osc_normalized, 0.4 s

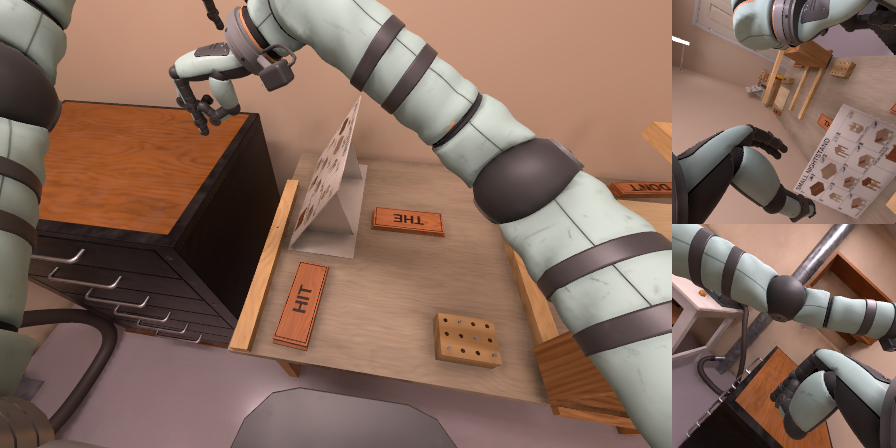R 432 239 1176, -10 32 -94, -1 94 33, 0, tips 17 36 68, 15 37 103, 5 37 63. L 634 242 1240, 38 0 -93, 2 100 1, 63, tips 13 -1 105, 18 -77 106, 4 -77 106. Base. Head 8 44. Camera 136 16 1369, 62 9 -78, 13 -99 -1

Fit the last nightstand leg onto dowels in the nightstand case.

[0.001, -0.004, 0.000, 0.000, 0.000, 0.000, 1.00, 0.000, 0.000, 0.000, 0.000, 0.000, 0.000, 0.000, 0.000, 0.000, 0.001, -0.004, 0.000, 0.000, 0.000, 0.000, -0.59, 0.000, 0.000, 0.000, 0.000, 0.000, 0.000, 0.000, 0.000, 0.000, 0.074, 0.451, 0.002, 0.000, 0.000]
